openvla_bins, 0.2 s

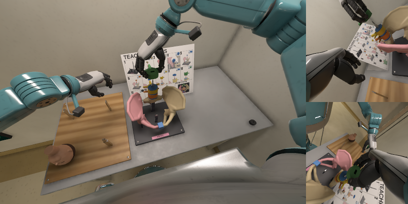R -2 -115 419, 10 52 85, -95 29 -7, 40, tips 15 18 124, 24 74 125, 6 73 125. L -207 -54 473, 2 28 96, -50 84 -23, 32, tips 15 -23 125, 23 -70 126, 7 -70 125. Base. Head -15 55. Camera 577, 0 -57 -82

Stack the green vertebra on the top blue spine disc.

129 131 132 128 130 128 68 128 128 128 128 128 128 128 128 128 128 128 128 128 128 128 84 128 128 128 128 128 128 128 128 128 128 128 128 128 128
